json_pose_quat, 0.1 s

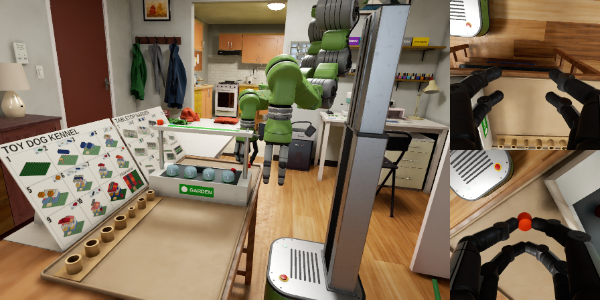R 359 191 93, 0 1 -100, 51 86 1, 13, tips 19 -14 145, 18 15 145, -18 4 145, -18 -5 145. L 223 559 197, 0 0 -100, -4 100 0, 60, tips 18 38 146, 18 -38 146, -18 -38 146, -18 38 146. Base. Camera 200 1218 453, 23 -93 -29, -97 -25 3
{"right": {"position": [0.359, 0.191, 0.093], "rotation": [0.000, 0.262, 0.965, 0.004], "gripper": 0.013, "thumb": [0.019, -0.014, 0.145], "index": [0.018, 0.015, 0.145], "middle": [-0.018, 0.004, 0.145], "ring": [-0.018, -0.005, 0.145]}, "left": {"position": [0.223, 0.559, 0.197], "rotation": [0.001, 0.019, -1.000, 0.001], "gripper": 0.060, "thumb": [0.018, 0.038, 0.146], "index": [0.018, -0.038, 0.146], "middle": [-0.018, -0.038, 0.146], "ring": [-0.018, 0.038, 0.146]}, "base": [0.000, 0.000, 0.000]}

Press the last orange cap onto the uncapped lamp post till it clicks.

{"right": {"position": [0.359, 0.196, 0.131], "rotation": [-0.002, 0.220, 0.975, -0.001], "gripper": 0.000, "thumb": [0.019, 0.018, 0.126], "index": [0.018, -0.030, 0.113], "middle": [-0.018, -0.036, 0.110], "ring": [-0.018, 0.037, 0.110]}, "left": {"middle": [-0.018, -0.039, 0.146], "ring": [-0.018, 0.039, 0.146]}}
